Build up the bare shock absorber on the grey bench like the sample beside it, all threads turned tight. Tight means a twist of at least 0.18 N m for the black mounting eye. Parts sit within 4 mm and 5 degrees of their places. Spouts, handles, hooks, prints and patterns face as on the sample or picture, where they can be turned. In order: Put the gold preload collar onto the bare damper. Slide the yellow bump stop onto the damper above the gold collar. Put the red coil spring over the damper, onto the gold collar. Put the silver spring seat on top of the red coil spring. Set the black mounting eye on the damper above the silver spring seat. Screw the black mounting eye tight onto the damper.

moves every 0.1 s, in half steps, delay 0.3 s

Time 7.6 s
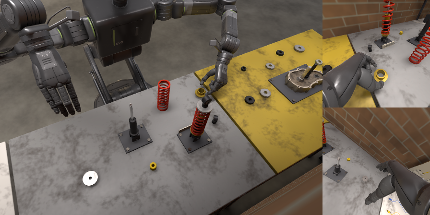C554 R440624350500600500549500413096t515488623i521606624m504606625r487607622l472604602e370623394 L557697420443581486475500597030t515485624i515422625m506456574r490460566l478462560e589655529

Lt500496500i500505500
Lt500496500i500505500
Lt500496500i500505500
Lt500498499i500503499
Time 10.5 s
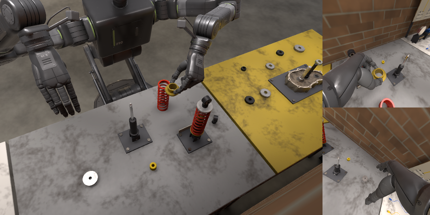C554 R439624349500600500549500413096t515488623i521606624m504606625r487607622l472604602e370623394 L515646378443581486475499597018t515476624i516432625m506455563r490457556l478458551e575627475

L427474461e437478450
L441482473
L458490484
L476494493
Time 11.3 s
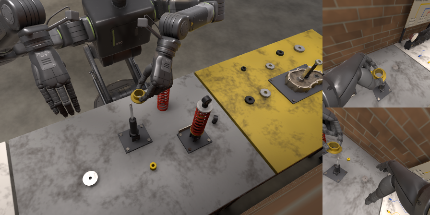C554 R439624349500600500549500413096t515488623i521606624m504606625r487607622l472604602e370623394 L488635361443581486475500597018t515476624i516432625m506455563r490457556l478458551e553618456

hold
hold
L502498504
L504496505
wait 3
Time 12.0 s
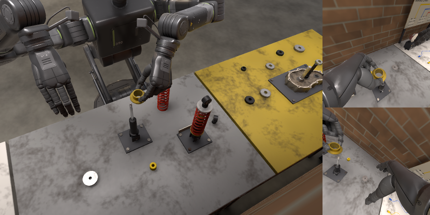C554 R439624349500600500549500413096t515488623i521606624m504606625r487607622l472604602e370623395 L488635361443581486475500597018t515476624i516432625m506455563r490457556l478458551e553618455

L493500503
L487502501
L479506498499500502500
L478514497
L478528497
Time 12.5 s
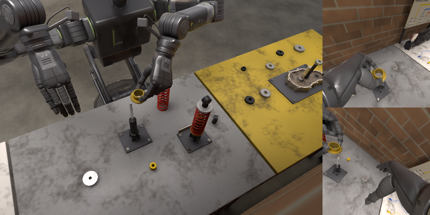C554 R439624349500600500549500413096t515488623i521606624m504606625r487607622l472604602e370623395 L488635361443581486475500597018t515476624i516432625m506455563r490457556l478458551e553618455

L481542499
L487560501e503518492
L494570501e509526494
L501576503t503483496e513532494
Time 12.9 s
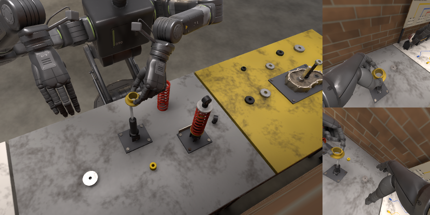C554 R439624349500600500549500413096t515488623i521606624m504606625r487607622l472604602e370623395 L484638360443581485475500597018t515476624i516432625m506455563r490457556l478458551e552619454

L502574504e512532493
L502564504e509524497
L501556503t502488498i501511498
L501552503t502486497i501513497
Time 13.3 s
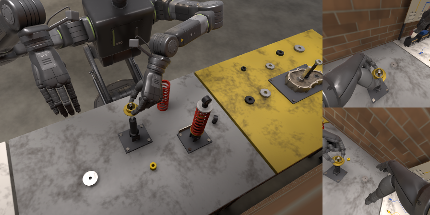C554 R439624349500600500549500413096t515488623i521606624m504606625r487607622l472604602e370623394 L482653360443581485475500597018t516476624i516432625m506455563r490457556l478458551e554624452

L501554503t501484496i501515496
L501560503t501483496i502517495
L501564503
L502558504e502526494
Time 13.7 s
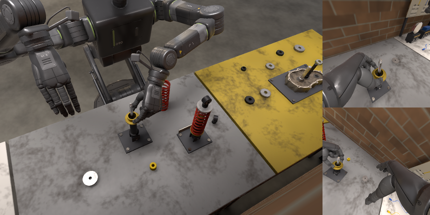C554 R439624349500600500549500413096t515488623i521606624m504606625r487607622l472604602e370623394 L482666360443581485475500597018t517476624i515431626m506455563r490457556l478458551e555629452

L502550504e501518496
L501534503
L501524503
L501510503
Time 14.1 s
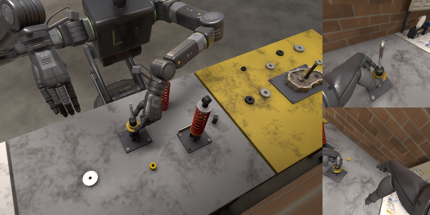C554 R439624349500600500549500413096t515488623i521606624m504606625r487607622l472604602e370623394 L482679360443581485475500597017t517476624i515432625m506455563r490457556l478458551e556635450

L501506503t500483496
hold
hold
hold
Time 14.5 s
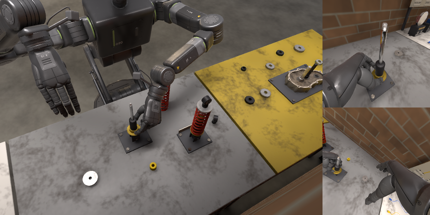C554 R439624349500600500549500413096t515488623i521606624m504606625r487607622l472604602e370623394 L482685360443580485475500597017t517476624i515432625m506455563r490457556l478458551e556638450

Lt499483496
Rr500499500
Ri501500500m501500500r500480501l501492504
Ri502500500m502500500r501448487l503463506
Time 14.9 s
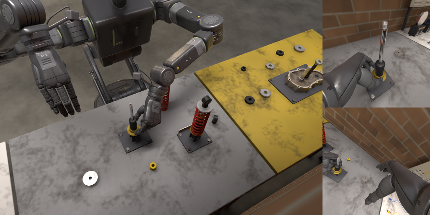C554 R439624349500600500549500413096t515488623i521606624m504606625r487607622l472604602e370623394 L482685360443580485475500597018t517476624i515432625m506455563r490457556l478458551e556638450

Ri502500500r502439457l507439486
Rr502461448l506449460
Rr502488463l504476457
Rr501499489l500496474
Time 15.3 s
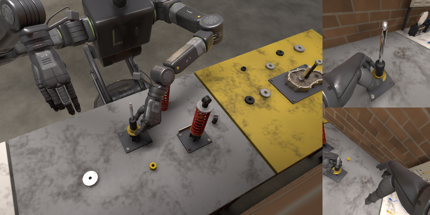C554 R439624349500600500549500413096t515488623i523605624m505606625r488565615l474577609e370623394 L482685360442580485475500597018t516477624i515432625m506455563r490457556l478458551e556638450

Rr500500498l500501489
R503498502t500502501i500494501m500497500r500500497 Lt499487497i502512497
R509506501t500508501i500489501m500492500 Lt500495499i501504499
R518516495500498500500t500511501i500486500m500488500 Lt500501500i500499500
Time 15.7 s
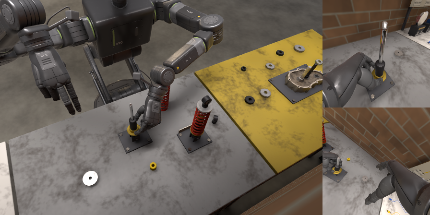C554 R439624349500600500549500413096t515488623i523606624m506606625r490540570l479538563e370623394 L482685360442580485475500597018t516476624i515432625m506455563r490457556l478458551e556638450

R532530488501496498500t500513501i501488500m500488500 Lt500501500i500499500
R547542484502496497500t500512500i501488500m500488500 L502498504t500502500i500499500
R562556479502494497500t500512500i500487500m501488500 L507494504t500502500i500498500
R570566475503492495500t500511500i500494500m501488500 L513490506t500505500i500494500m500500502r500501501l500501501
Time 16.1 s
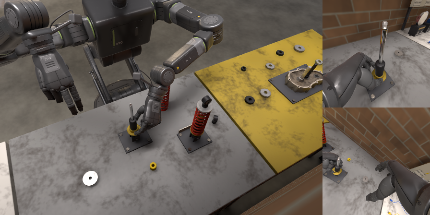C554 R442626348500600500550500414081t515498624i523591625m506596625r490540566l479539560e371624394 L482685360443581485475500597020t516478625i515431625m506455563r490457556l478458551e556638450

R574572472503490495500t500510500i500495500m500493500 L523482508t499507500i500491500m500501506r500500503l500501504
R574572472502490494500t500503500m500495500 L534474513r500501504l500501503
R574572472502490494500t500503500m500496500 L549464521t499503500m500500506r500503505l501501505
R574570472503492495500t500502500i500498500m500498500e542520477 L561456527501500498500m500500506r500502505l501501504
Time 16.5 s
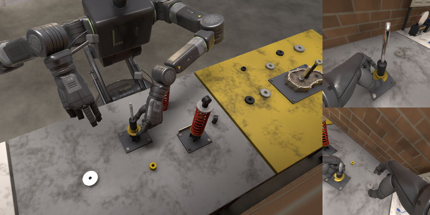C554 R455639343503600503554501416053t515512625i524579625m507581625r490540566l479539560e376627390 L484684360443581485475500597026t516482625i515426625m506455564r490457557l478459552e557638450

R575572471503492495500t500513498i499493499m500494498r500500498l500500498 L570446535502500494500r500501505l501501504
R574572472502490494500t500501500i500499500m500499500r500500499l500500499 L572442543503500492500l500500502e538468552
R573576474503490492500i500502500m500501500 L570438550501500491500m500500501r500500502l500500501e537468556
R571576473504490493500r500500501l500500501 L571436552502500489500e533466558
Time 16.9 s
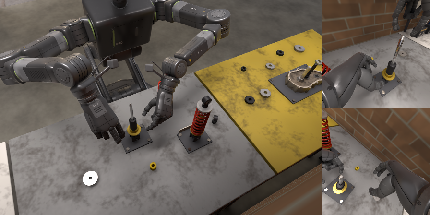C554 R470654337506600506560501420044t515517625i524576625m506577625r490540566l479539560e384632385 L494677364443581485475500597033t515486625i515421625m506456573r490460563l479461558e564635457

R570576475503492495500t500498500 L569434556503502488500
R566578477502492494500 L569434558505502489500
R556570482502492494500 L567434557502500489500
R544560488501494496500 L565434558502500489500
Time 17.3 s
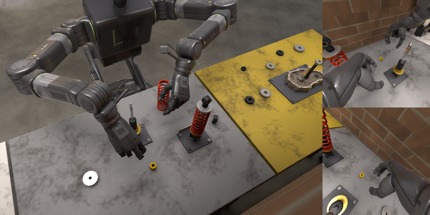C554 R485670331509599510566501425044t515518625i524576625m506576625r490540566l478539559e394638380 L509665374449585486474500597033t515486625i515421625m506456574r490460566l478461559e572628469

R531542494501496496500 L565434558503500488500e517478557
R518530498 L566434559503500488500e512476554
R506512499 L565434558503500488500
R502504501500498500500 L566434559505500489500
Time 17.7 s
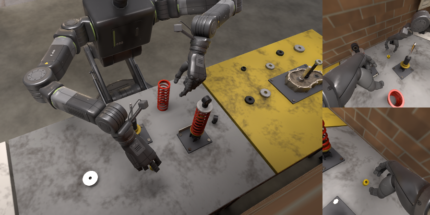C554 R496685327512599512569501428044t515517624i524576625m506576625r490540566l478539560e404645378 L523652386456589488475501597033t515486625i515421625m506456574r490460566l478461559e577624482

L565434558505502489500
R501498503500500500500 L565434558503502488500
L564434560503500488500e503486543
L562438558502500489500e500484536
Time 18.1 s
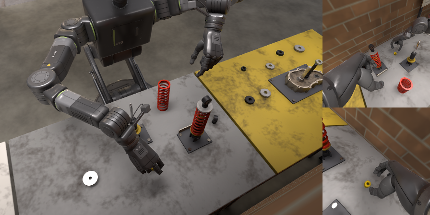C554 R498688327512598512570500429044t515517624i524576625m506576625r490540566l478539560e407648377 L538639398464593490474500597033t515486625i515421625m506456574r490460566l478461559e580620493

L555442551502500489500e498486528
L547452541503500492500e497488519
L533464530502500494500
L521478519501500496500
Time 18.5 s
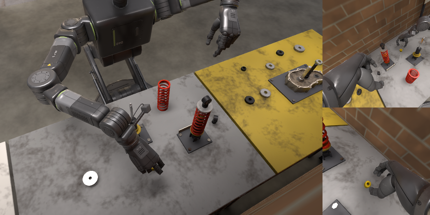C554 R498687327512598512570500429044t515517624i524576625m506576625r490540566l478539560e407648377 L551626409471595492475500597033t515486625i515421625m506456574r490460566l478461559e581618503

L509488511
L501494506501500498500
hold
hold
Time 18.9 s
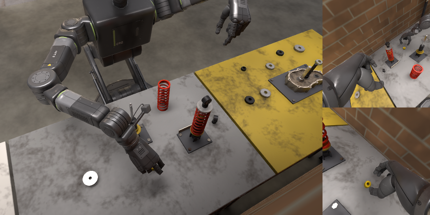C554 R498688327512598512570500429044t515517624i524576625m506576625r490540566l478539560e407648377 L558620415475596493475500597033t515486625i515421625m506456574r490460566l478461559e581616506

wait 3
R496496502 L497498501
R496494502 L496498499
hold
hold
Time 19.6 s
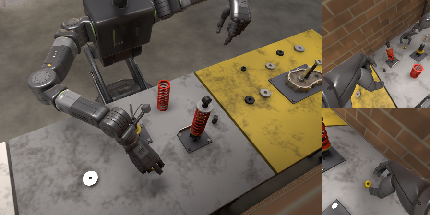C554 R498688327512598512570500429044t515517624i524576625m506576625r490540566l478539560e407648377 L558620415475597494475500597033t515486625i515421625m506456574r490460566l478461559e581616506

hold
R501506503
R501514503
R501526506
R501532506
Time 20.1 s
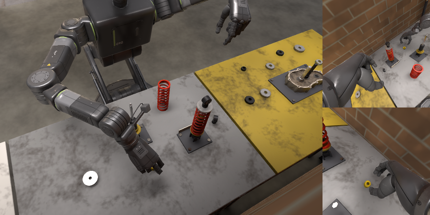C554 R498687327512598512570500429044t515517624i524576625m506576625r490540566l478539560e406648377 L557620415475597494475500597033t515486625i515421625m506456574r490460566l478461559e580616506

R503538507
R504540505t500503500i500498500m500498500
R501534506t500505500i500495500m500496500
R502526504t500505500m500496500
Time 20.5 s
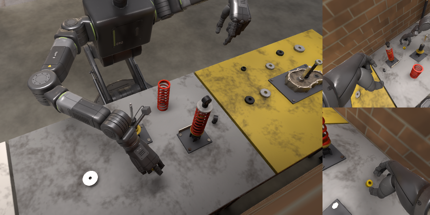C554 R498692328512598512570500429044t515517624i524576625m506576625r490540566l478539560e406650377 L557620415475597494475500597033t515486625i515421625m506456574r490460566l478461559e580616506

R501516503t500505500i500496500m500496500
R501510503t500504500i500496500m500496500
Rt500504500i500496500m500496500
Rt500504500i500496500m500496500
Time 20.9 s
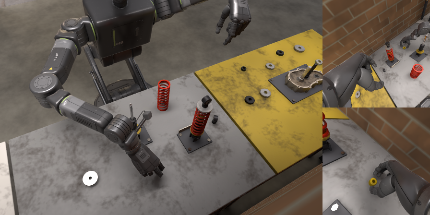C554 R499699328512598512570500429036t515521624i524572625m506573625r490540566l478539560e406653377 L557620415475597494475500597033t515486625i515421625m506456574r490460566l478461559e580616506

Rt500504500i500496500m500496500
Rt500504500i500496500m500496500
Rt500504500i500496500m500496500
Rt499500500i500495500m500496500
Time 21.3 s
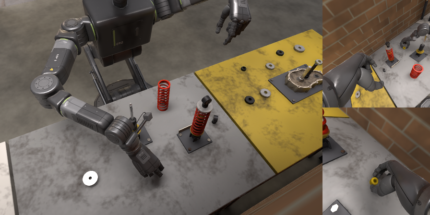C554 R499701328512598512570500429026t515526624i524567625m506568625r490540566l478539560e407654377 L557620415475597493475500597033t515486625i515421625m506456574r490460566l478461559e580616506

Rt500504499i500499500m500499500
Rt501512496i499497498m500497498r500501498l501500498
Rt502519494i499494498m499494497r500500497
Rt502519494i499492497m499492496r500500497l501500497
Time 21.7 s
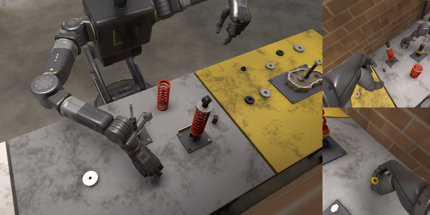C554 R499701328512598512570500429021t515528625i524563626m506564625r490540566l478539560e407654377 L557620415475597493475500597033t515486625i515421625m506456574r490460566l478461559e580616506

Rt501517495i499491497r500500497
R498492503t501516495i498490497m500491497r500500497l501500498
R497480505m500492497r500500497l500500498
R494462506i498491498r500500497l500500498
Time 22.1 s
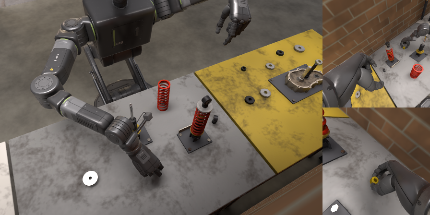C554 R499701328512598512570500429018t516531624i524564625m506564625r490540564l479539557e407654377 L557620415475597494475500597033t515486625i515421625m506456574r490460566l478461559e580616506

R488442507
R483424510i499491497r500501497l500501498e485462504
R477406513
R469398520
